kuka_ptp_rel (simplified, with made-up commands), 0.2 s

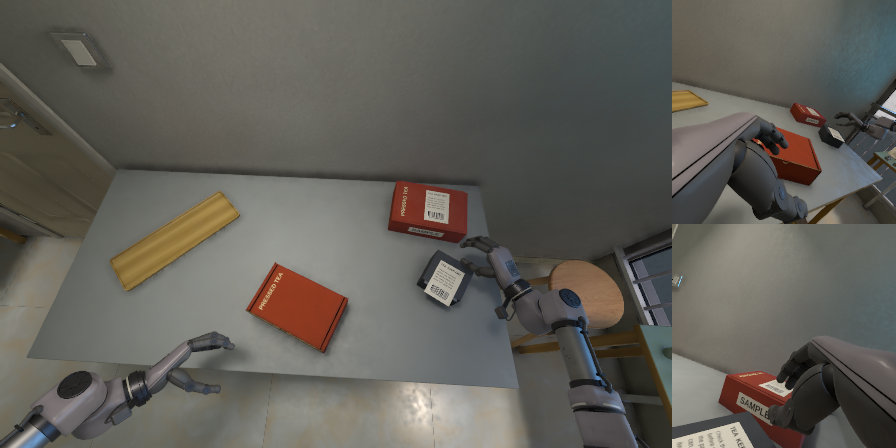R joints 0 35 71 132 -37 -81, 520 -367 133, 54 52 -66, 76 3 64, 30, tips 15 24 125, 23 70 125, 5 70 126, -13 70 122, -33 70 110. L joints -45 63 116 140 -29 -38, 235 250 191, -15 -85 -50, -99 17 0, 70, tips 15 -5 125, 24 -89 126, 5 -90 126, -15 -89 122, -36 -87 110. Torso joints 592. Base. Head 0 63. Camera 223 -1 905, 45 0 -89, 0 -100 0

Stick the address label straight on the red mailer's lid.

R: PTP_REL {A1 -0.07, A2 0.03, A3 0.04, A4 0.05, A5 0.01, A6 -0.02}
R: GRIP(30.5)
L: PTP_REL {A1 -0.06, A2 0.01, A3 0.01, A4 0.07, A5 0.01, A6 -0.08}
SET_base({forward 13.6, left 49.8, turn_left -5.28})
